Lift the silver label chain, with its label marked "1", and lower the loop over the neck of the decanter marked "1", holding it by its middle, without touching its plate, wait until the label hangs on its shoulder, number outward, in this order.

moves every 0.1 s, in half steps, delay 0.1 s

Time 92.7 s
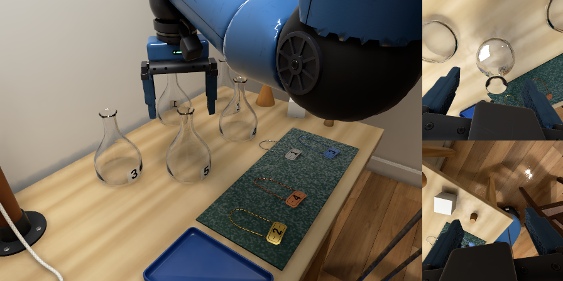C533 R590557440500600500599500513094e616500365 L487566373500600500599500513094e524517304

hold
L502492499
L504480501500504500460
L514468504500510500460
L530462509500514500460
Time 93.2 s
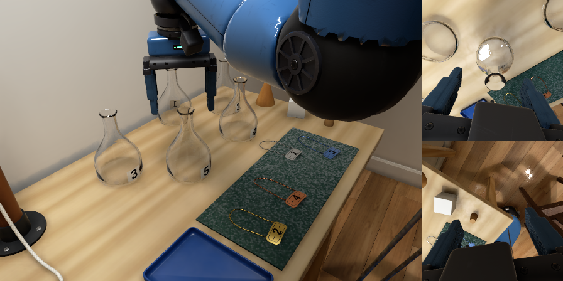C533 R590558440500600500599500513094e616500365 L487563374500600500599500511081e524517304

L549468515500522500460
L566484521500530500472
L576504526500534500500
L577522529500536500500
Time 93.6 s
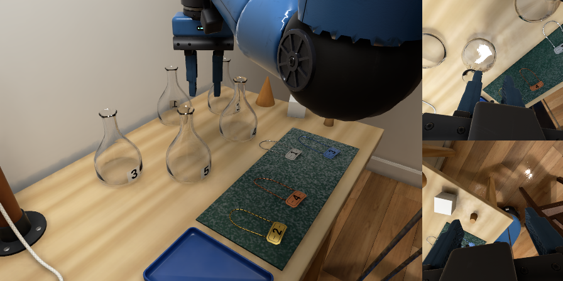C533 R590557440500600500599500513094e616500365 L499558377499600500600500492032e525517304

L573536531499536498500
L569548532501538497500
L566556533501536497500
L564558536500536500500
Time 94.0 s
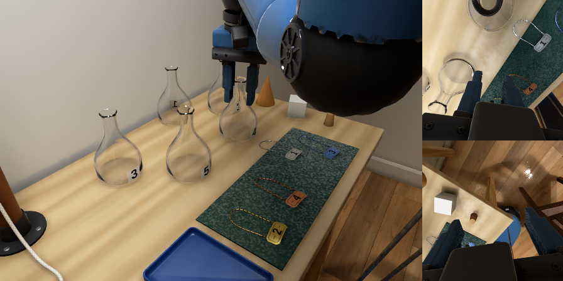C533 R590557440500600500599500513094e616500365 L515567384500600500594500465032e525517305

L559556538500532500500
L551552540502528499500
L538542534501520497500
L523528526501512497500
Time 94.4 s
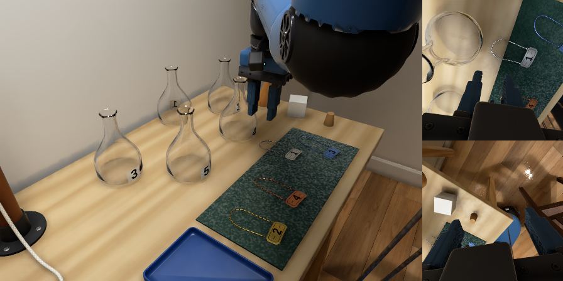C533 R590558440500600500599500513094e616500365 L528580393500600499582500443032e527516314

L512516517502506499500
hold
hold
hold
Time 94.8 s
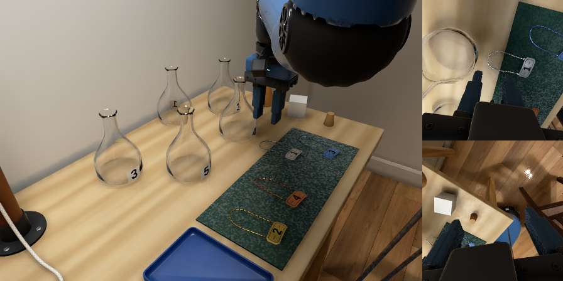C533 R590558440500600500599500513094e616500365 L529582396500600500581500441032e527516316

hold
L500506500500502500485
L501512502
L501518504503502501500
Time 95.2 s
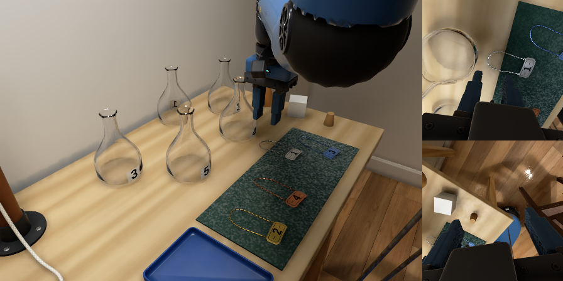C533 R590558440500600500599500513094e616500365 L529583396500600500580500440032e527516316

L503524503503504503500
L504530501503504503500
L503530503503504503500
L503530503503504503500
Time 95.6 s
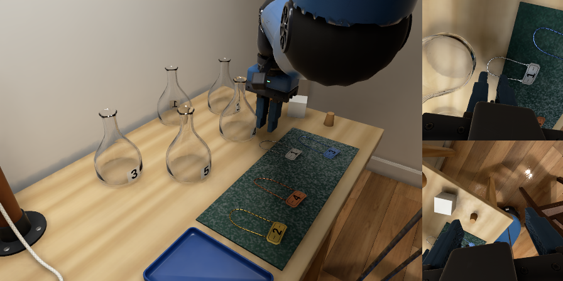C533 R590557440500600500599500513094e616500365 L530589396498600502578503438017e527516317

L501528504503504503500
L497528505
L496528506
L495526504
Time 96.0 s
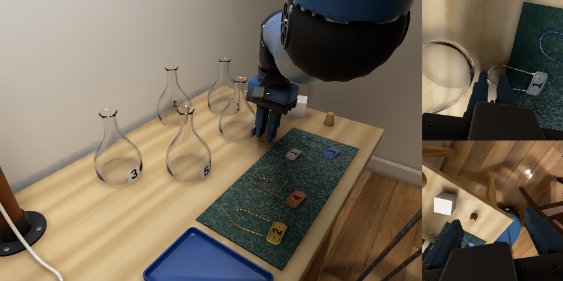C533 R590557440500600500599500513094e616500365 L530595397496600503577505437017e527516318

L495522504
L497516503
L500510500
hold
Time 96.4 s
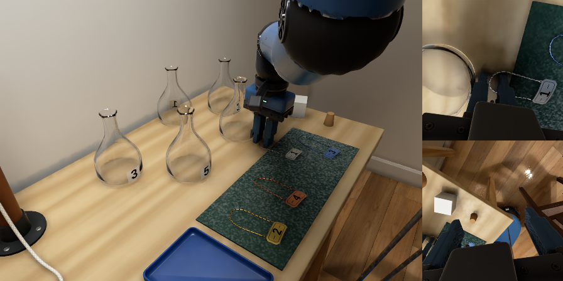C533 R590557440500600500599500513094e616500365 L529599398496600503577505437017e527515321

L499508498
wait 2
L501504497
L501502497497500499483
hold
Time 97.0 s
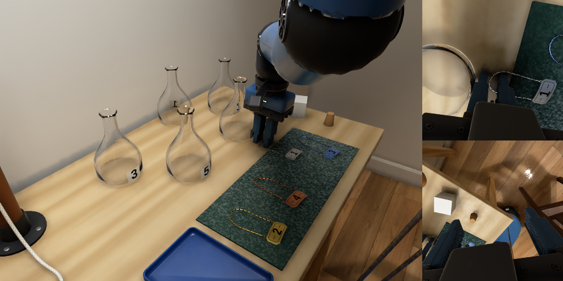C533 R590558440500600500599500513094e616500365 L529599398496600503577505437016e527515321

R500498500
hold
hold
hold
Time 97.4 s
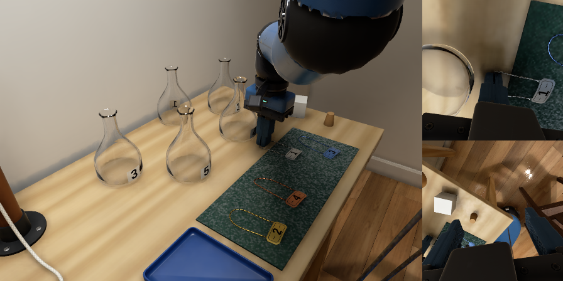C533 R590557440500600500599500513094e616500365 L529599398497600502577504437000e527515321

L500500500
L502494499
L503482497
L508466493
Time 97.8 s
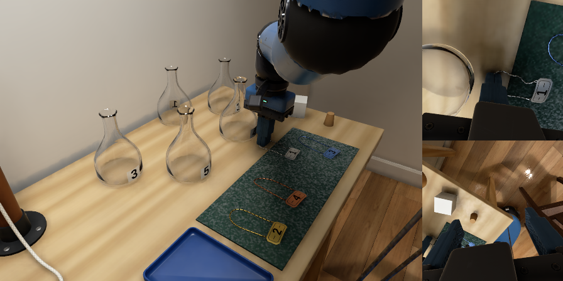C533 R590557440500600500599500513094e616500365 L530598398497600502577504437000e527515320

L513452487499500498500
L520438483
L524428477497498497500
L522424476497494497500
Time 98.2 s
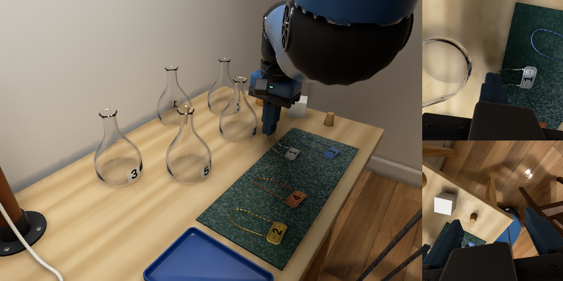C533 R590557440500600500599500513094e616500365 L532589395498600502577503437000e528516316

L512424477497490497500
L494424481497482499500
L477426482497474499500
L461434485499468498500
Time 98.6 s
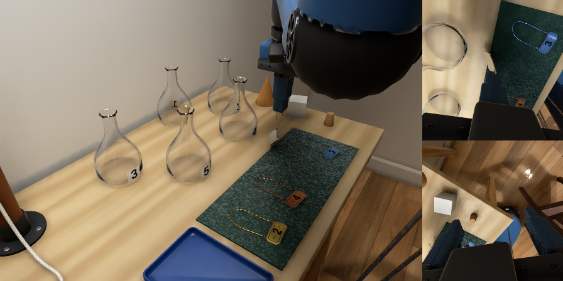C533 R590557440500600500599500513094e616500365 L535572391500600501582501443000e527517311

L450444489500464500500
L439454493498462501500
L432464497498462501500
L428472507500462500500
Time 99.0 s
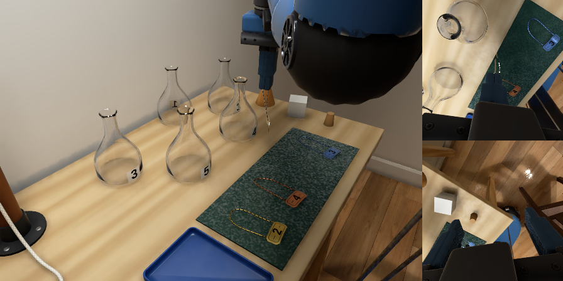C533 R590557440500600500599500513094e616500365 L522558388500600500595500470000e526517310

L429476515500462500500
L435482527498462501500
L444488540498462501500
L450494554501462502500
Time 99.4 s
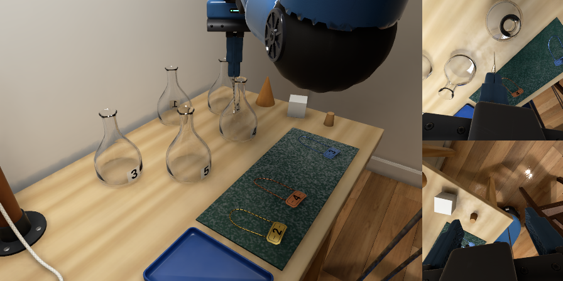C533 R590557440500600500599500513094e616500365 L509554391501600500600499495000e523516316

L456498565501462502500
L462498571500462500500
L469498573500462500500
L481498576501462502500
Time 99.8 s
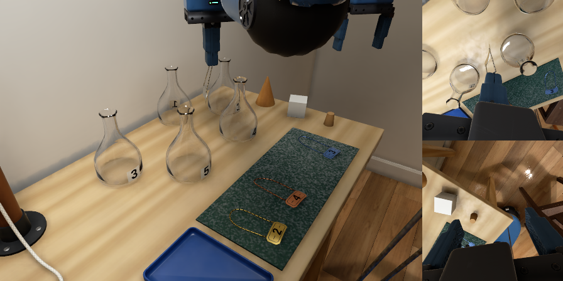C533 R590557440500600500599500513094e616500365 L499553405500600500597500524000e519512330

L489498577501462502500
L494498578502464499500
L494498578502464499500
L483498571502462499500
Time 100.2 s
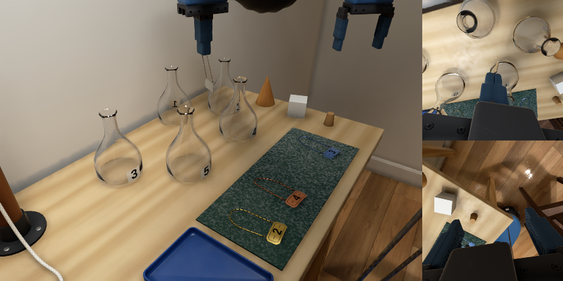C533 R590557440500600500599500513094e616500365 L496553422500600499586500551000e515504345

L472498562503462501500
L461500548503468501500
L456498533500472500500
L464498520500480500500
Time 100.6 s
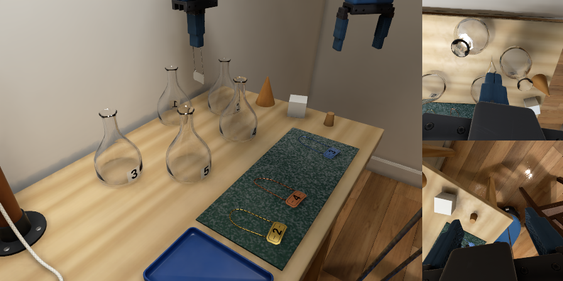C533 R590557440500600500599500513094e616500365 L489553436500600500567500574000e509492360

L477498512502488499500
hold
L498498501
L502498499501500502500
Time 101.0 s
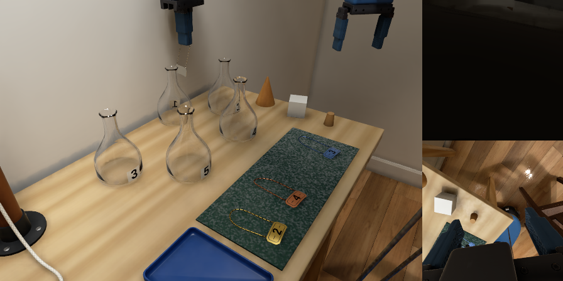C533 R590557440500600500599500513094e616500365 L484553439501600500561500579000e507489362

hold
L500500500
hold
L500500500
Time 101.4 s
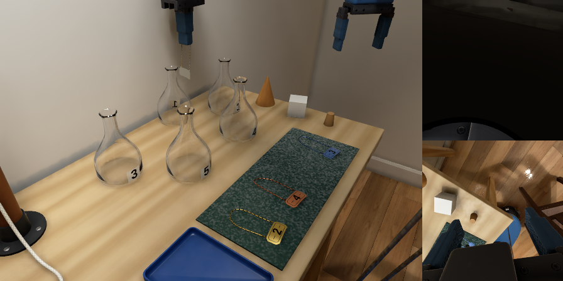C533 R590557440500600500599500513094e616500365 L484553439500600500561500579000e507490362

hold
hold
hold
hold
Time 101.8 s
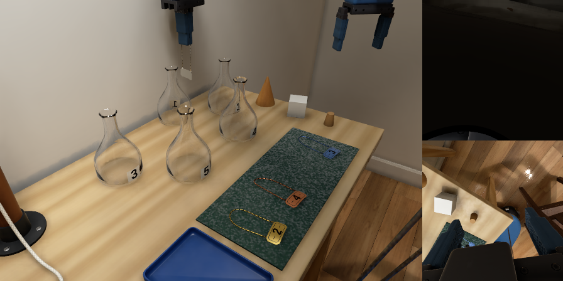C533 R590557440500600500599500513094e616500365 L484553439500600500561500579000e507490362

hold
hold
hold
hold
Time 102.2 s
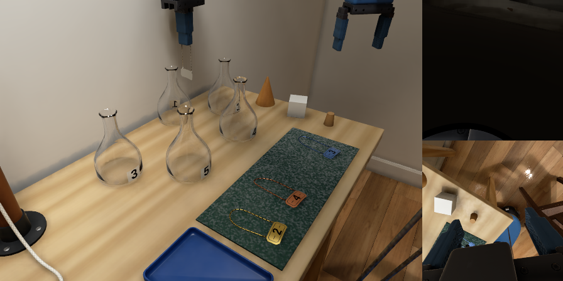C533 R590557440500600500599500513094e616500365 L484553439500600500561500579000e507490362

hold
hold
hold
hold
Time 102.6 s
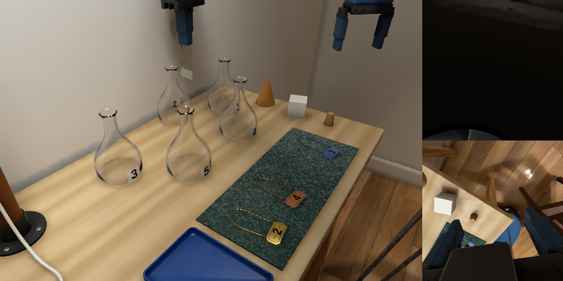C533 R590557440500600500599500513094e616500365 L484553439500600500561500579000e507490362

hold
hold
hold
hold
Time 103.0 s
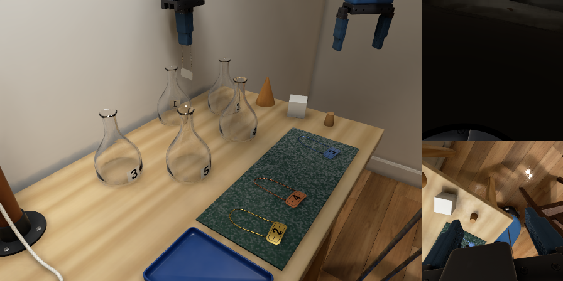C533 R590557440500600500599500513094e616500365 L484553439500600500561500579000e507490362

hold
hold
L496500495
L490500489
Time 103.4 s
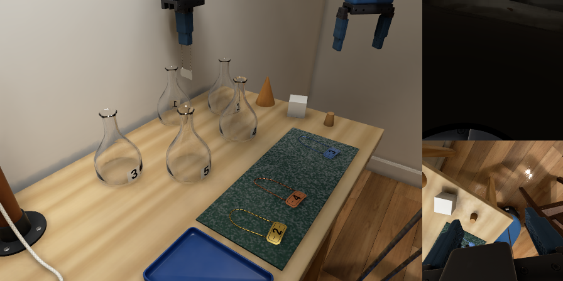C533 R590557440500600500599500513094e616500365 L484553439500600500561500579000e507490362

L481500481
L474500473
L472500467
L471502463
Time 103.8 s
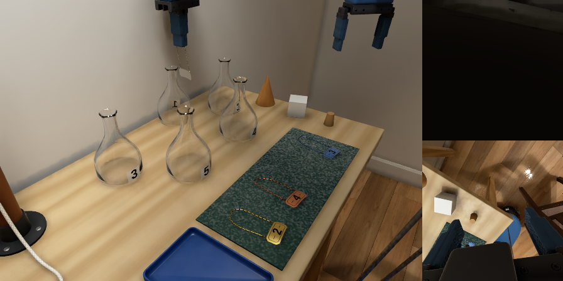C533 R590557440500600500599500513094e616500365 L480553434500600500561500579000e506494357

L471504463
L474508464
L477514468
L478522471
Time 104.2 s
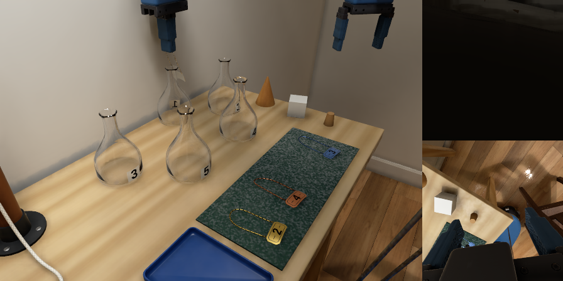C533 R590557440500600500599500513094e616500365 L475554427500600500561500579000e505497353

L482532477
L486538482
L491542486
L495544491
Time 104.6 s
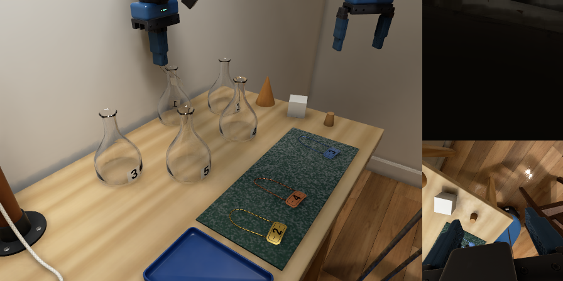C533 R590557440500600500599500513094e616500365 L470562421500600500561500579000e504500349

L496544495
L497542499
L499540498
L500536500
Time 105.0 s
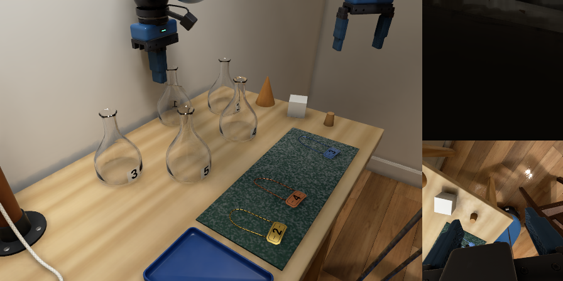C533 R590557440500600500599500513094e616500365 L470571421500600500561500579000e503499349

L500526500
L500514500
L500506500
hold
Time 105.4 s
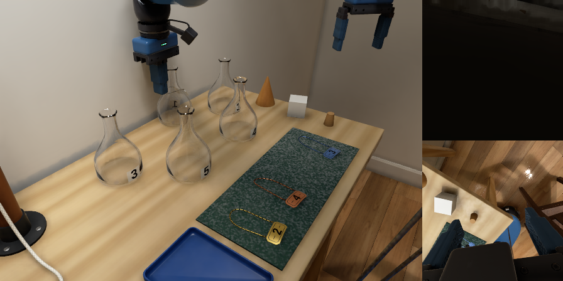C533 R590557440500600500599500513094e616500365 L470577421500600500561500579000e502498350

hold
hold
hold
hold
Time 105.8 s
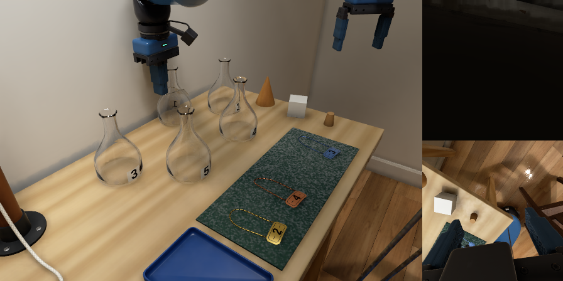C533 R590557440500600500599500513094e616500365 L470577421500600500561500579000e502498351

hold
hold
hold
hold
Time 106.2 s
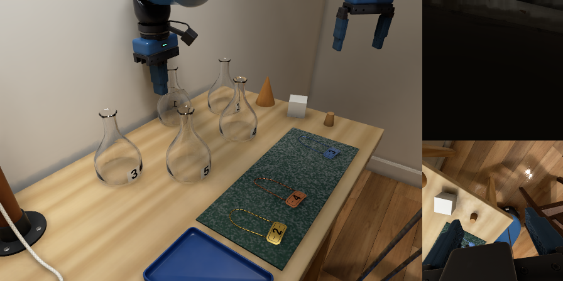C533 R590557440500600500599500513094e616500365 L470577421500600500561500579000e502498351

hold
hold
hold
hold
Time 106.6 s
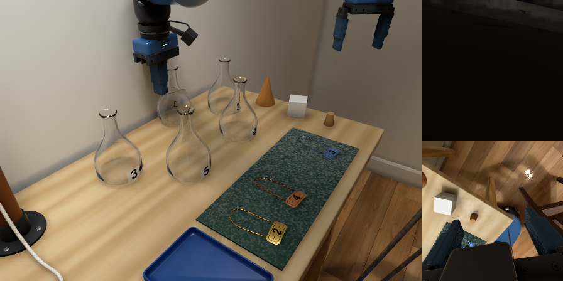C533 R590557440500600500599500513094e616500365 L470577421500600500561500579000e502498351

hold
hold
L500500500500500500510
hold
